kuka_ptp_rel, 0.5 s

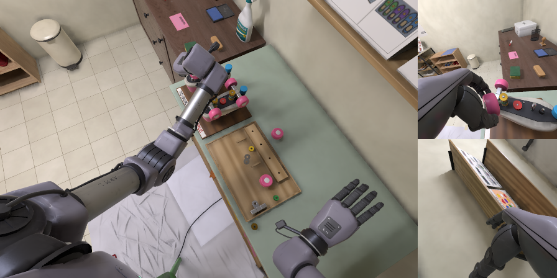R joints -26 0 136 123 21 -151, 444 -255 299, 75 -49 -44, 58 16 80, 96, tips 15 -12 123, 26 105 124, 5 106 125, -16 106 122, -40 102 103. L joints 31 1 75 -31 -85 87, 623 366 223, 30 -9 -95, -12 -99 6, 43, tips 15 -17 124, 23 -76 125, 5 -76 125, -12 -43 55, -28 -40 51. Torso joints 602. Base. Head 33 69. Camera 207 30 869, 30 20 -93, 54 -84 0

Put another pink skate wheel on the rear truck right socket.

R: PTP_REL {A1 -0.03, A2 -0.07, A3 0.00, A4 -0.02, A5 -0.05, A6 -0.02}
L: PTP_REL {A1 -0.27, A2 -3.92, A3 -4.05, A4 -11.63, A5 -4.46, A6 32.71}
L: GRIP(28.7)
L: SET_middle({middle_x 0.0, middle_y 0.9, middle_z -1.4})
